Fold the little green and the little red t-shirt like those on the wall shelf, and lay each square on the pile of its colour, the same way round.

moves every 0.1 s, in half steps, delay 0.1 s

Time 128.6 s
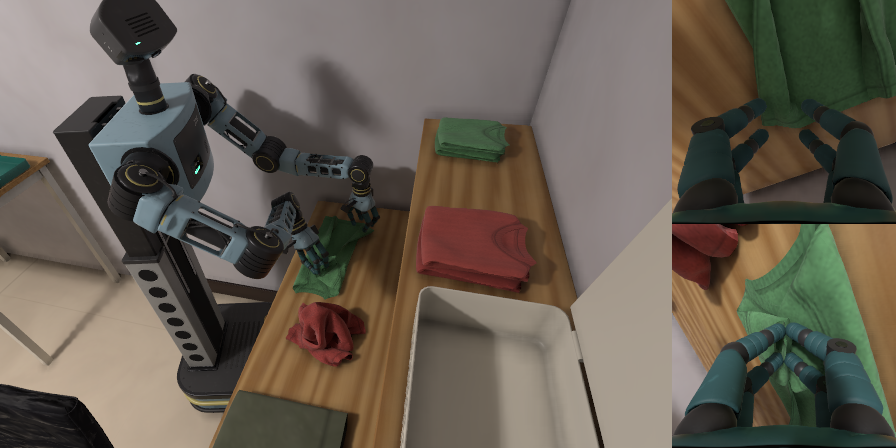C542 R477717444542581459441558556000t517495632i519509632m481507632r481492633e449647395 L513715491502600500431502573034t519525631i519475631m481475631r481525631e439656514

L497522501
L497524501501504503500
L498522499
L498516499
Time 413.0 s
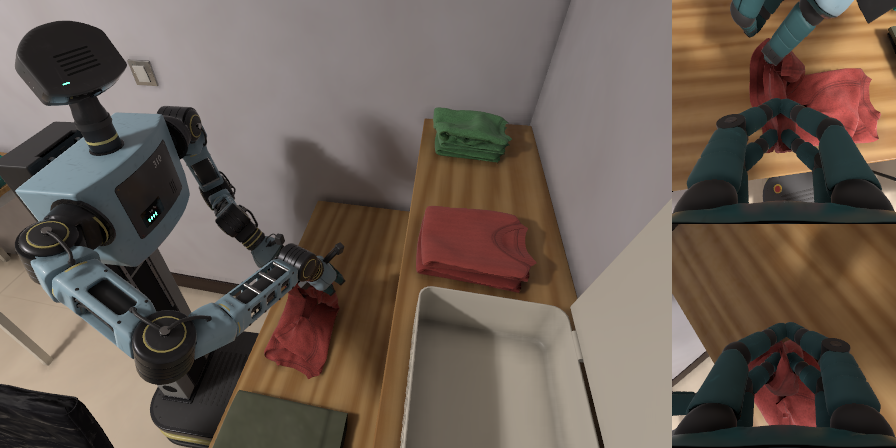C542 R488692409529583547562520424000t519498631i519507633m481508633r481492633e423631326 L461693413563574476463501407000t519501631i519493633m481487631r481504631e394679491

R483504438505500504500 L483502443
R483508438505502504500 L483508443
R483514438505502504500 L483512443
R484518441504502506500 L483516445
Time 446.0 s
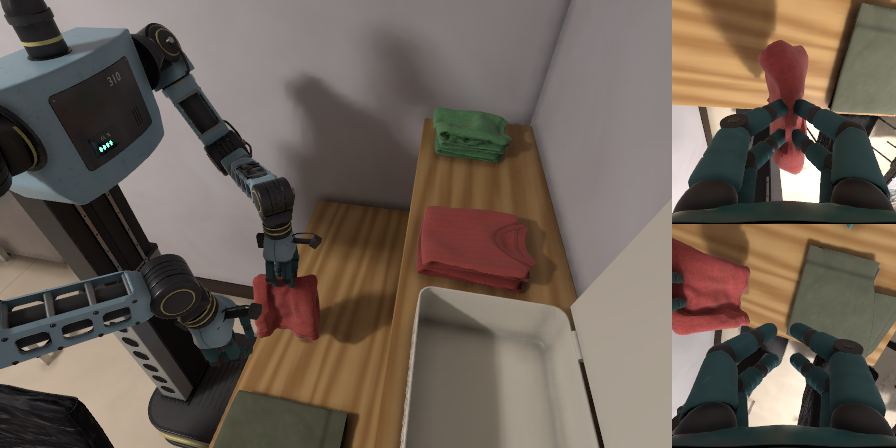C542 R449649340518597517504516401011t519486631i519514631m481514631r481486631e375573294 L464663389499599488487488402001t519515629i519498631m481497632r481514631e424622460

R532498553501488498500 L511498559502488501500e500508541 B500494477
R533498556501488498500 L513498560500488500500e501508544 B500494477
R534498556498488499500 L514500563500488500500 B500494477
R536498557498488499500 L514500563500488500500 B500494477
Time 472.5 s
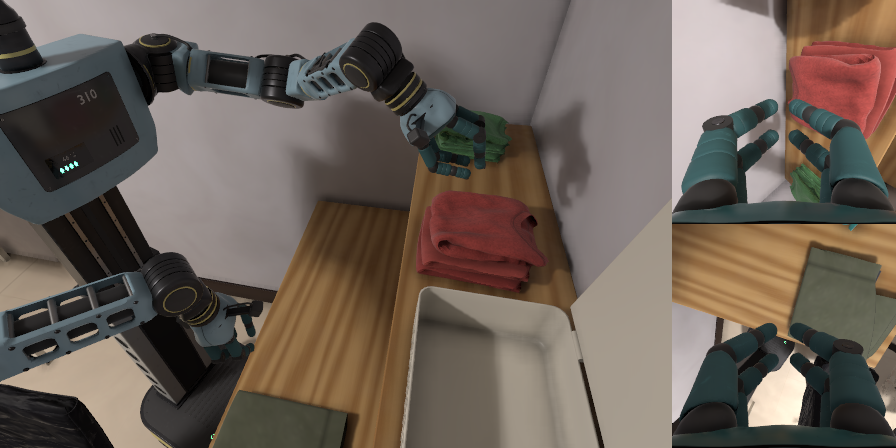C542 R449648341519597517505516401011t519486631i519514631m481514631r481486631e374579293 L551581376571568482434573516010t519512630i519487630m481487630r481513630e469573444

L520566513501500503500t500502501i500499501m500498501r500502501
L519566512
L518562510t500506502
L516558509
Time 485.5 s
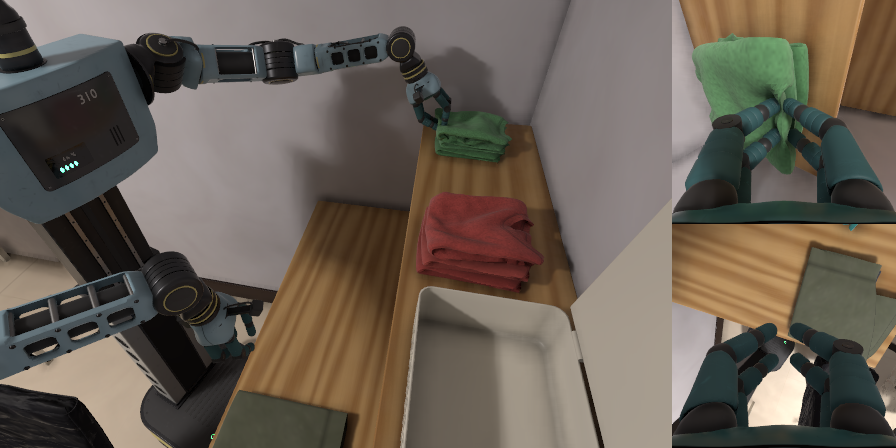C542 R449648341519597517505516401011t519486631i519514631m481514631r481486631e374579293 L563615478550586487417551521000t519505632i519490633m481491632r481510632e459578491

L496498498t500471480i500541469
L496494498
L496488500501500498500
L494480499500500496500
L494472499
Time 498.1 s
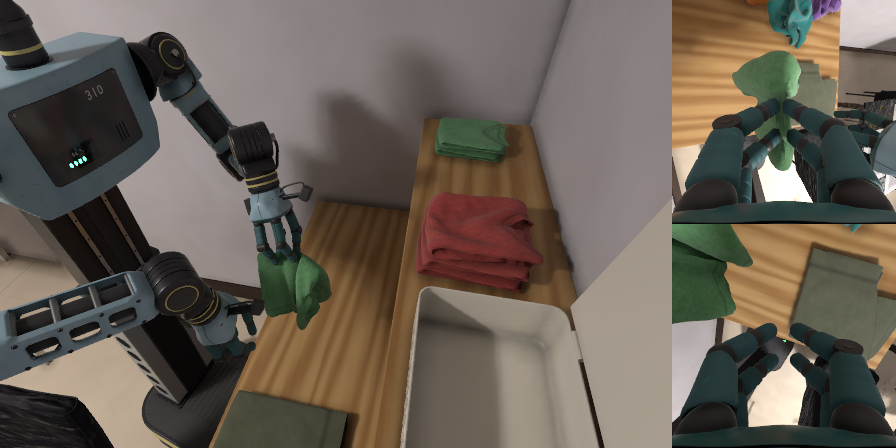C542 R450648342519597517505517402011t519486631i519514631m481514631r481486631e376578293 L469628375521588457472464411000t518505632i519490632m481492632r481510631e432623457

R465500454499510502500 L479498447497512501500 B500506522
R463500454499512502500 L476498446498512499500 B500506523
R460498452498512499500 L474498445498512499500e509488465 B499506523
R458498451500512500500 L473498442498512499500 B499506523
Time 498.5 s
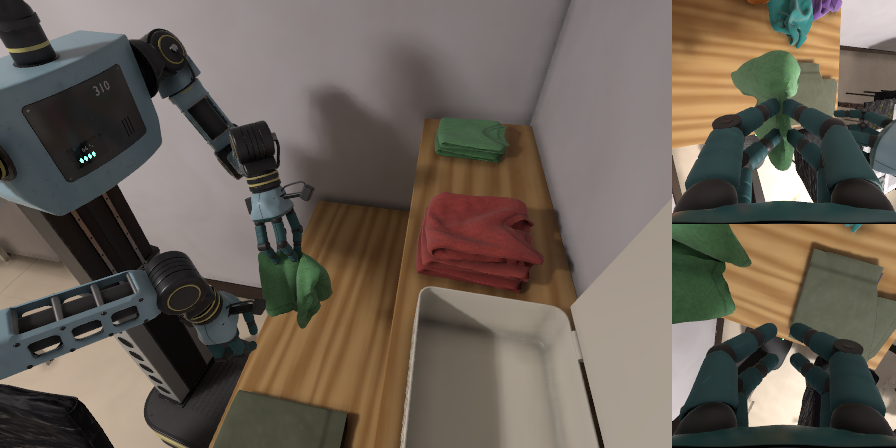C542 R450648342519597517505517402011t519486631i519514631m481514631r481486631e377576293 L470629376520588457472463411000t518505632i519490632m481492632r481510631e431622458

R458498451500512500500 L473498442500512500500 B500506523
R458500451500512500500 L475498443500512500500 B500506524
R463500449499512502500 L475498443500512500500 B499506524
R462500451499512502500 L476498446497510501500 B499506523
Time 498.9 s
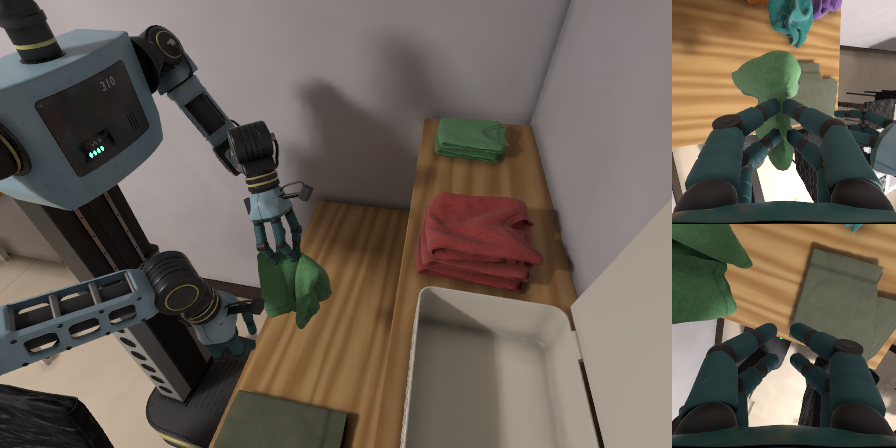C542 R450648342519597517506517402011t519486631i519514631m481514631r481486631e377574294 L470629376521588458472464411000t518505632i519490632m481492632r481510631e430619458

R461498455499512502500 L475498448497510501500 B500506521
R462498457500510500500 L476498450498510499500 B500506520
R466498459500510500500 L478498451498510499500 B500505519
R468498462500508500500 L480498456498510499500 B500505518
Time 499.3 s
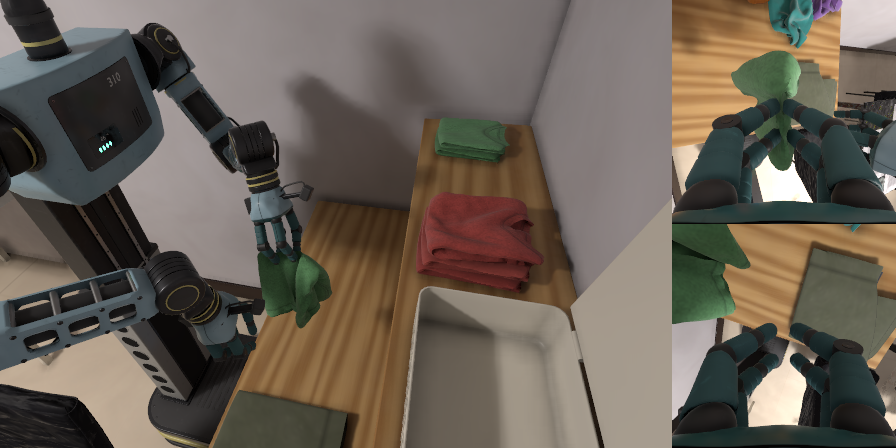C542 R450648342519597517505517402011t519486631i519514631m481514631r481486631e377572295 L470629376520588458473464411000t518505632i519490632m481492632r481510631e428618459

R471498466500508500500 L481498459498508499500 B500505516
R476500470499508502500 L483498464498508499500 B499504514
R478500475 L484498471500506500500 B499503512
R480498480498506499500 L486498477500506500500 B500502510
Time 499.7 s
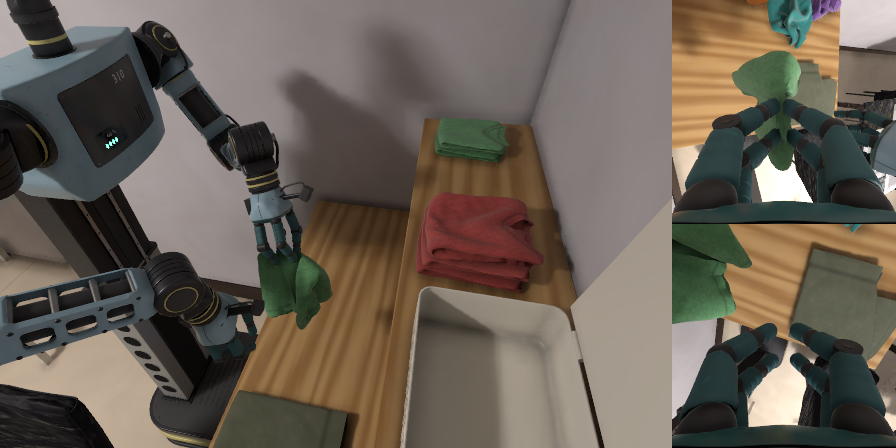C542 R450648341519597517505517402011t519486631i519514631m481514631r481486631e376570296 L469629375521588457472463411000t518505632i519490632m481492632r481510631e427616459

R483498484 L488498482 B500502508
R488500488500504500500 L493498486 B500502506
R492500494 L494498493498502499500e506494496
hold
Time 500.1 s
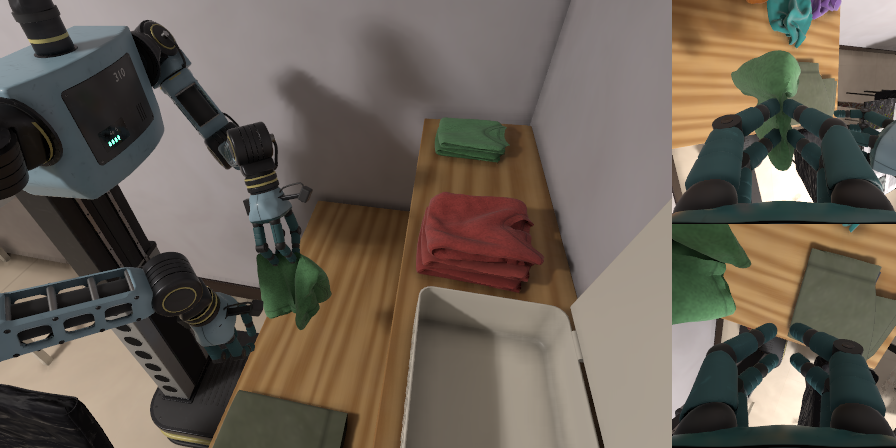C542 R450648341519597517505516401011t519486631i519514631m481514631r481486631e376570297 L469628375520588457472464411000t518505632i519490632m481492632r481510631e426615459

R497498501
L497498501
hold
hold
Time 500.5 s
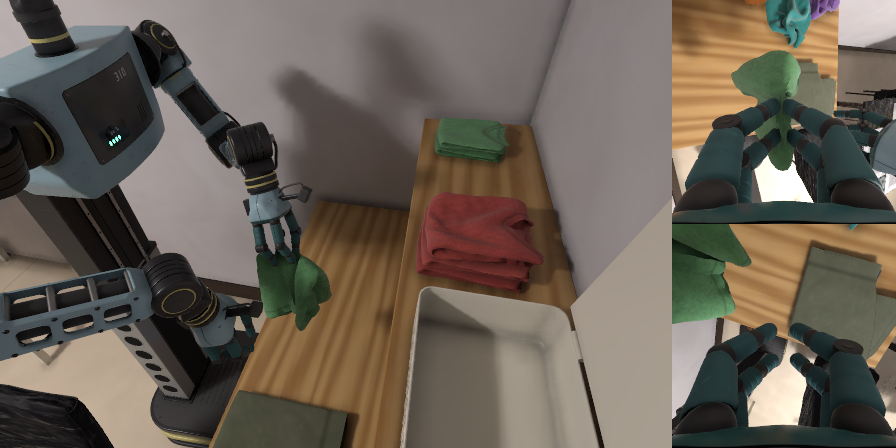C542 R449648341519597517505517401011t519486631i519514631m481514631r481486631e376569297 L469628374520588457471463412000t518505632i519490632m481492632r481510631e427615459

hold
hold
hold
R497502503 L498502504
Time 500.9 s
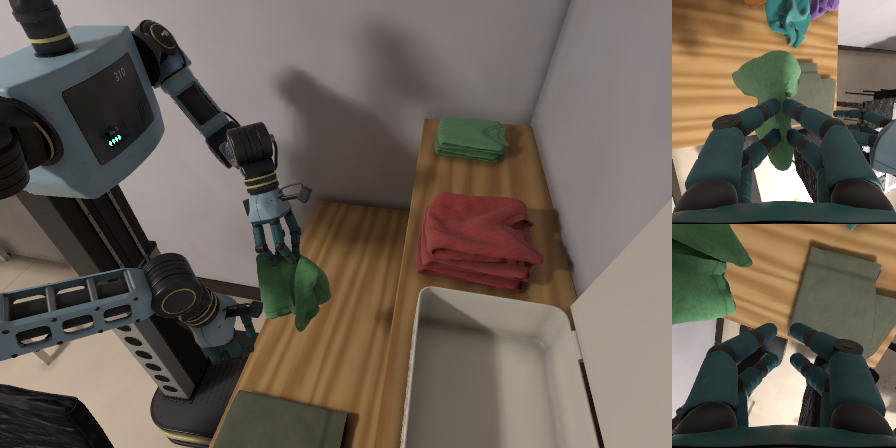C542 R449648341519597517505516401011t519486631i519514631m481514631r481486631e376569297 L469628374520588457471463412000t518505632i519490632m481492632r481510631e427615459

R497510503e502512501 L497510503e501510498
R497524501e502526501 L498524504e501524498
R499536502e502542501 L498538504e502538496
R499550502e502550501 L499550502e501548498
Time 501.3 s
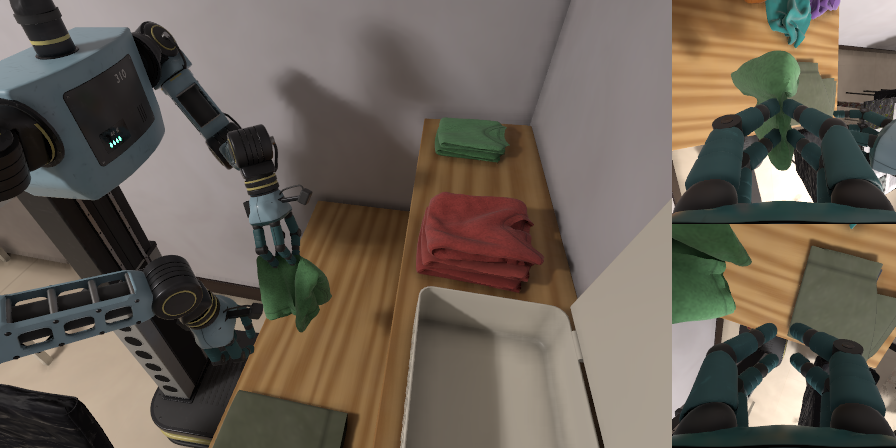C542 R449651341519597517505516401011t519486631i519514631m481514631r481486631e376573297 L469631374520588457471463412000t518505632i519490632m481492632r481510631e427618459

R498562504e504556500 L497560501e498554499
R498562504e504556500 L497562503e497556501
R498558504e502556501 L498558504e500554500
R499552502e502554501 L498554504e500552500
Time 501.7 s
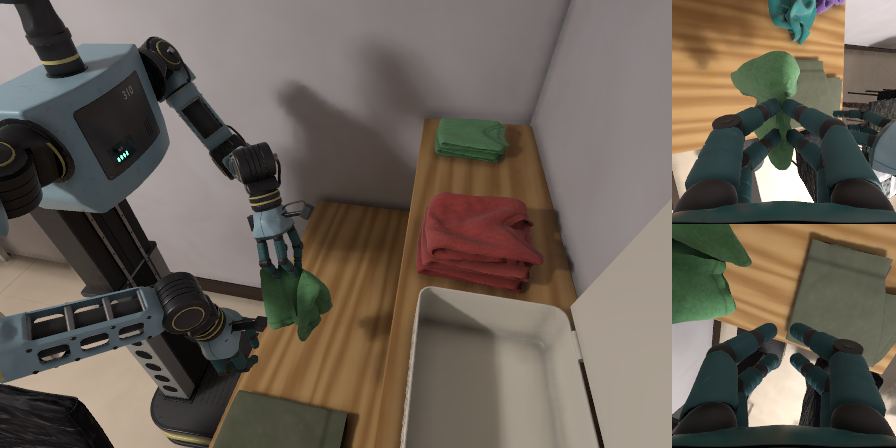C542 R449661341519597517505517401011t519486631i519514631m481514631r481486631e376582297 L469641374520588457471463412000t518505632i519490632m481492632r481510631e426628460

R499548502e500552500 L498550504e501550498
R499550502e502552501 L497550503e501550498
R497548503e500552500 L497548503e501550498
R497550503e500552500 L497550503e501550498
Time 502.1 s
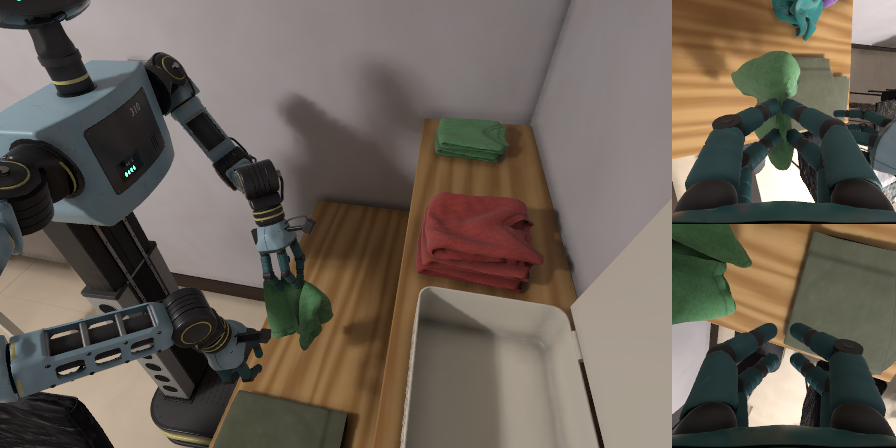C542 R449670341519597517505516401011t519486631i519514631m481514631r481486631e376591297 L469650374520588457471463412000t518505632i519490632m481492632r481510631e426636460

R497548503e500550500 L498548504e502550496
R499550502e502552501 L499550502e502550496
R499550502e502552501 L499548502e502550496
R499552502e502554501 L499550502e501550498
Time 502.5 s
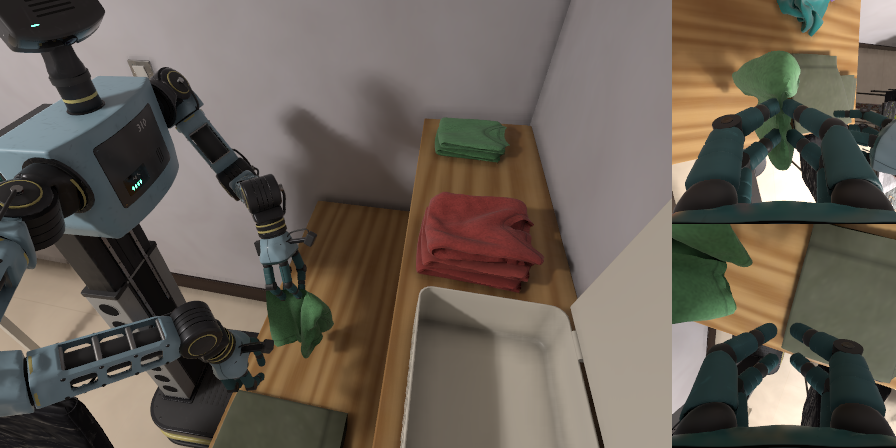C542 R449679341519597517505516401011t519486631i519514631m481514631r481486631e376600297 L469659374520588457471463412000t518505632i519490632m481492632r481510631e426645460

R498548504e500552500 L498548504e501550498
R498550504e500552500 L497550503e501550498
R497548503e500552500 L497548503e501550498
R497548501e500550500 L497548503e501550498
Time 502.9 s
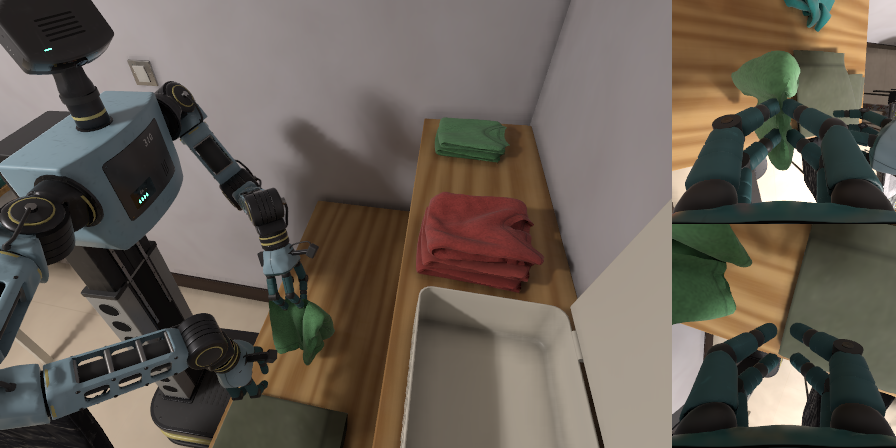C542 R449687341519597517505516401011t519486631i519514631m481514631r481486631e376608297 L469667374520588457471463412000t518505632i519490632m481492632r481510631e426654460

R497540501e498548499 L499542502e503548497
R499530502e498542499 L499530502e504540495
R499516502 L499516502
hold
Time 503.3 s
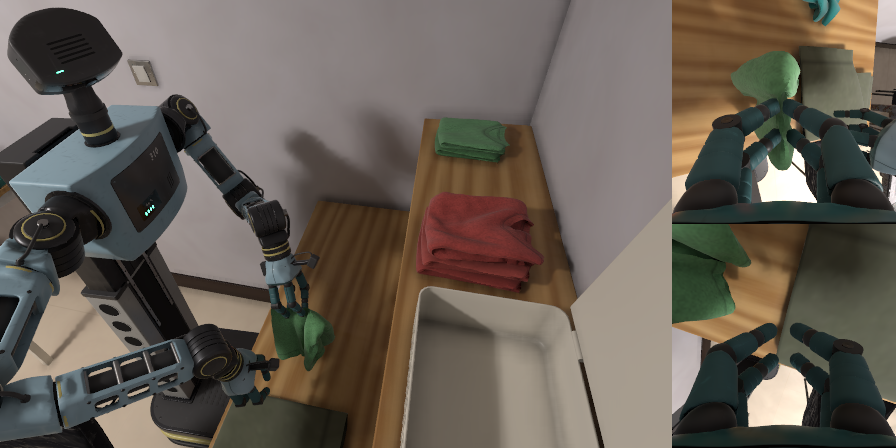C542 R449694341519597517505516401011t519486631i519514631m481514631r481486631e376615297 L469674374520588457471463412000t518505632i519490632m481492632r481510631e427661459

hold
hold
R498500504
hold
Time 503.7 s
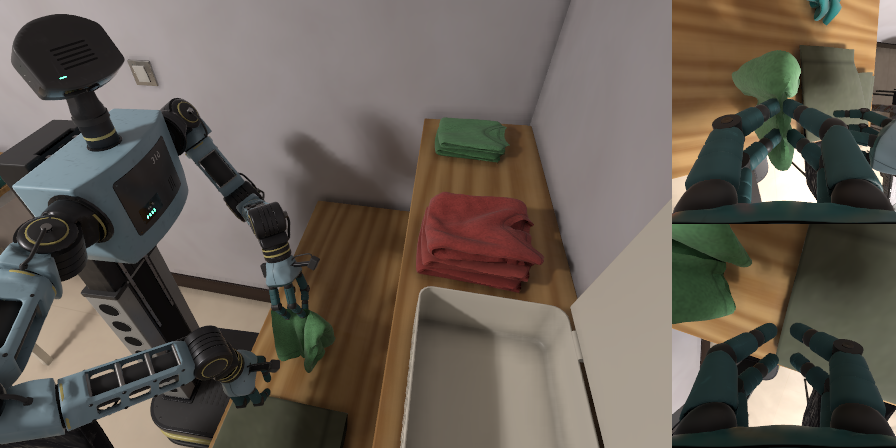C542 R449694341519597517505516401011t519486631i519514631m481514631r481486631e376616297 L469674374520588457471463412000t518505632i519490632m481492632r481510631e427661459

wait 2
L497504501
L497508501499500502500
L496516498501500503500
L497522497500500504500
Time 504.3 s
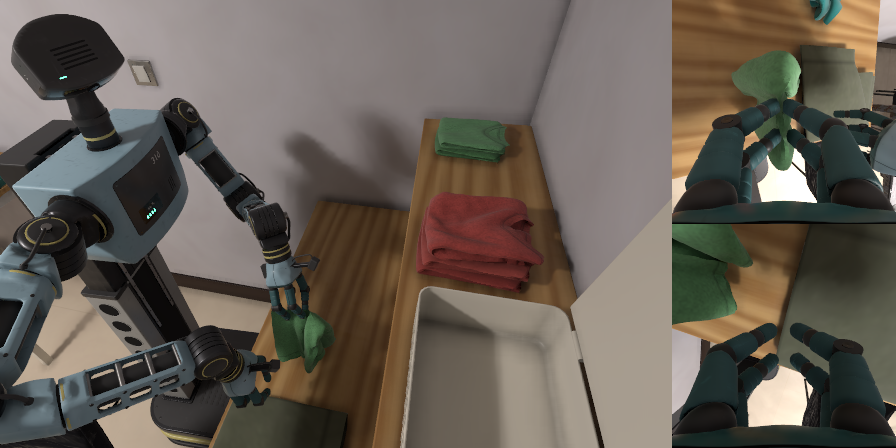C542 R449694341519597517505516401011t519486631i519514631m481514631r481486631e376616297 L469675374520588457471463412000t518505632i519490632m481492632r481510631e427661459

L495526496502500505500
L496526498
L498524504500500504500
L500522509500500504500
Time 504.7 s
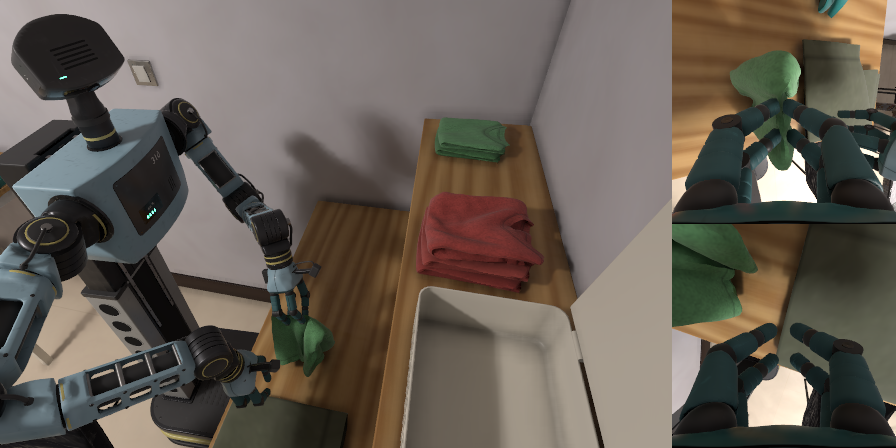C542 R449694341519597517505516401011t519486631i519514631m481514631r481486631e376616297 L469680373518589458472463411000t518505632i519490632m481492632r481510631e426662459

L501520518498500504500
L502520525498502504500
L505520533498502506500
L506520535498502506500
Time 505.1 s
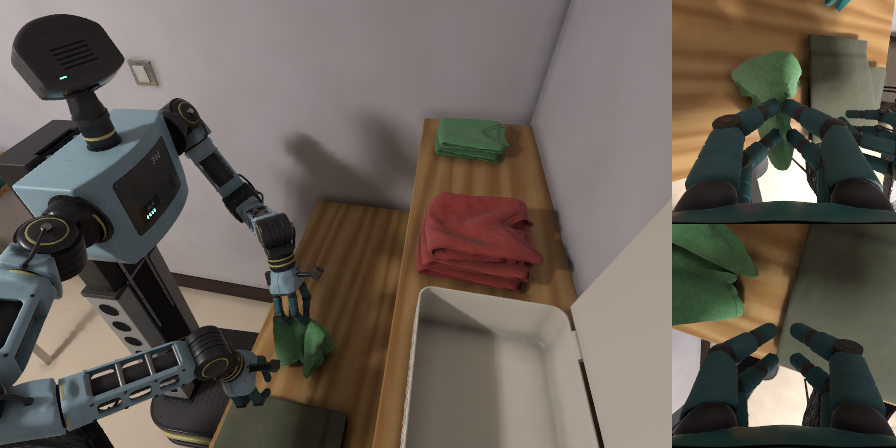C542 R449694341519597517505517401011t519486631i519514631m481514631r481486631e376616297 L469683376515589457472462412000t518505632i519490632m481492632r481510631e425663462

L507522538498500506500
L507522540498500506500
L507524540498500506500
L505528539498502506500
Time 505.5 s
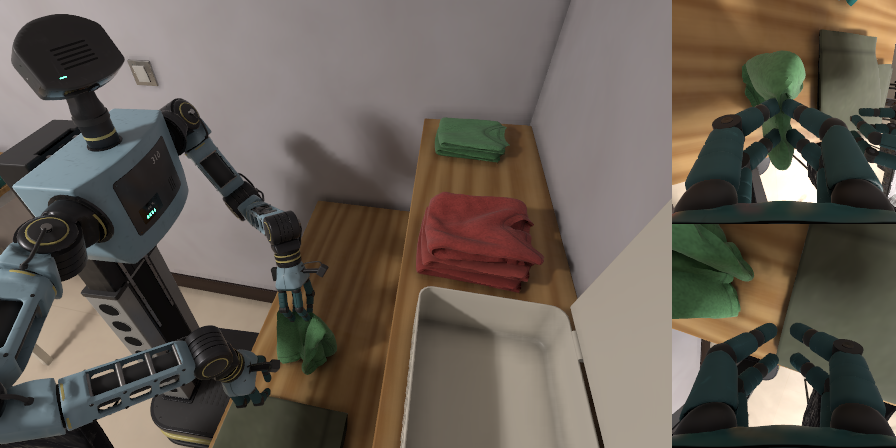C542 R449694341519597517505517401011t519486631i519514631m481514631r481486631e376616297 L470687382512589456473460412000t518505632i519490632m481492632r481510631e423666466

L507530540
L507532540498502506500
L508534543e496508533
L508534543498500506500e498508534
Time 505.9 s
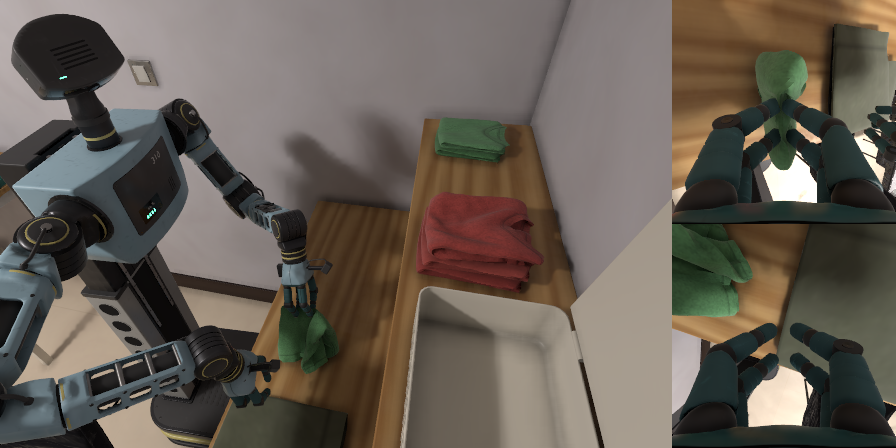C542 R449694341519597517505517401011t519486631i519514631m481514631r481486631e376616297 L472693388509589455473458413000t518505632i519490632m481492632r481510631e422668472

L508534543
L507534540499500506500
L507534538498502506500
L506534535498502506500
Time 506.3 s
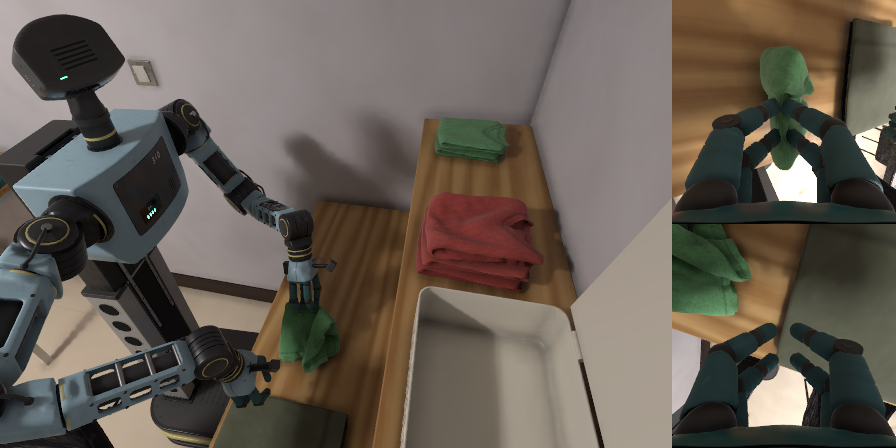C542 R449694341519597517505516401011t519486631i519514631m481514631r481486631e376616297 L473698395506589454474457414000t518505632i519490632m481492632r481510631e421669477

L506534535498502506500
L506534535498500506500
L507532534498500506500
L506532531498500506500
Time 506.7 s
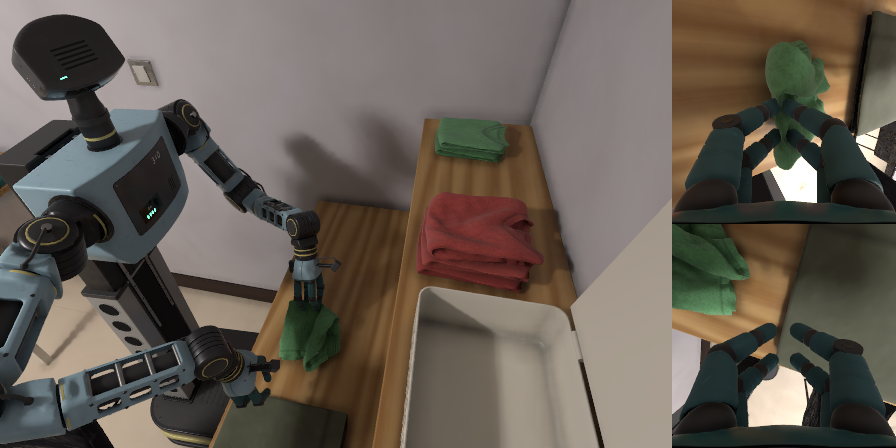C542 R449694341519597517505516401011t519486631i519514631m481514631r481486631e376616297 L474704400503588453475455414000t518505632i519490632m481492632r481510631e420670481

L503530528
L504530526498502504500
L503528523
L504528521501500503500
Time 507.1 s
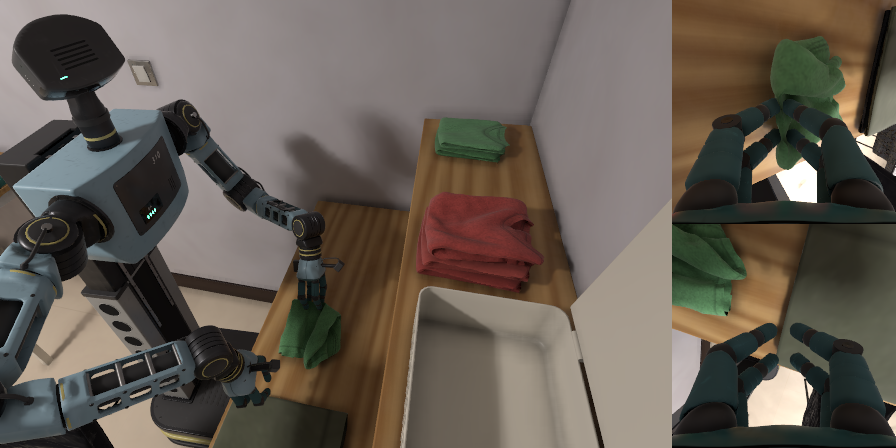C542 R449694341519597517505516401011t519486631i519514631m481514631r481486631e376616297 L475710405500588452475453415000t518505632i519490632m481492632r481510631e419670483

L503528519
L502526516
L502526516
L501522513499500502500
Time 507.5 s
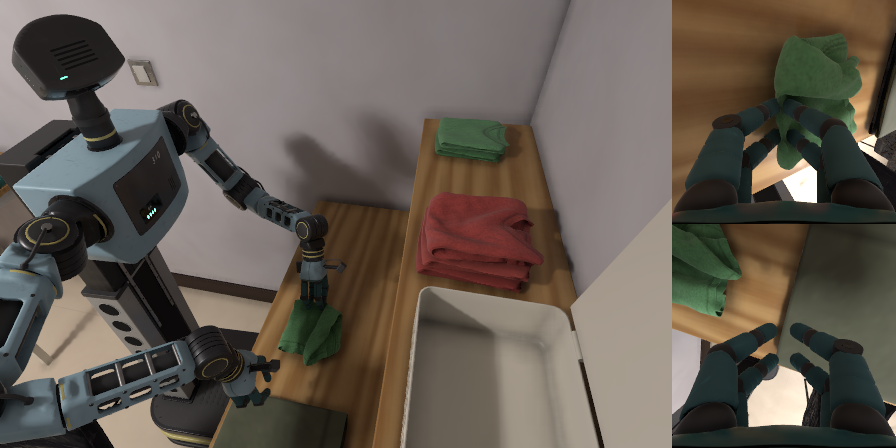C542 R449694341519597517505516401011t519486631i519514631m481514631r481486631e376616297 L476715408499588452476454415000t518505632i519490632m481492632r481510631e418671484

L500518511
L500512509t501471481i500540470m500539470r500462472
L498506504t501481487i500530480m500529480r500471481
L498500499t501500496i500508494m500507494r500493495
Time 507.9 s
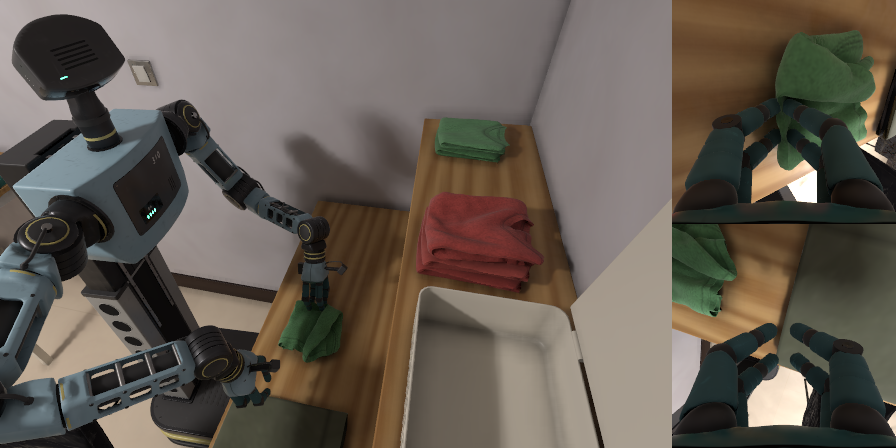C542 R449694341519597517505516401011t519486631i519514631m481514631r481486631e376616297 L476718409499588452476453415000t518505632i519490632m481492632r481510631e418671484

L498496495t501514499i500491499m500490499r500509499
L498494495t500516500i500487500m500487500r500512500
L496494494t500516501i500485501m500486500r500512500
L495494496t500506500i500493500m500492500r500507500
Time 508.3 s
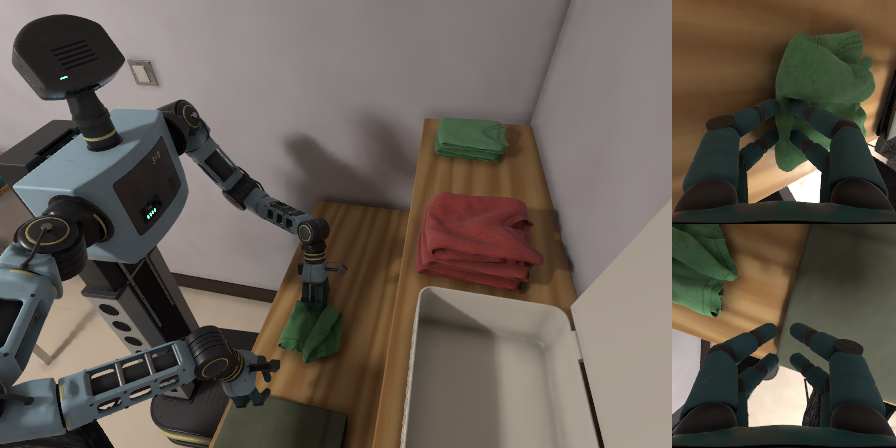C542 R449694341519597517505516401011t519486631i519514631m481514631r481486631e376616297 L476717408499588452476453415020t519519631i519483631m481482631r481518631e418671484

L495496496t500501500m500498500r500502500
L497496497500502500500i500503500m500502500r500498500
L499494502t500493498i500512497m500512497r500489497
L500494509t500487496i500520493m500520493r500480493
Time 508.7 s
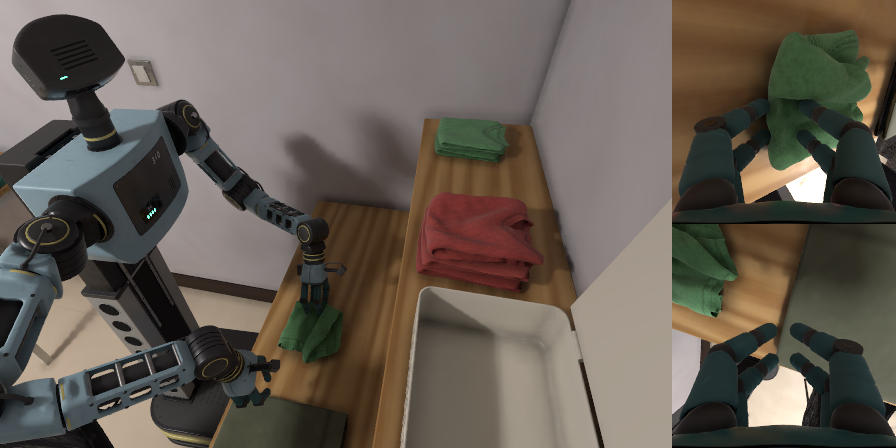C542 R449694341519597517505516401011t519486631i519514631m481514631r481486631e376616297 L476717407498588452476453415026t519522631i519479631m481479631r481521631e418671483

L503492519t500487495i500520492m500520492r500480492
L504492526t500493499i500510497m500510497r500490497
L504490526t500510504i500484505m500487504r500513504
L504488521t500512504i500480505m500484504r500515504
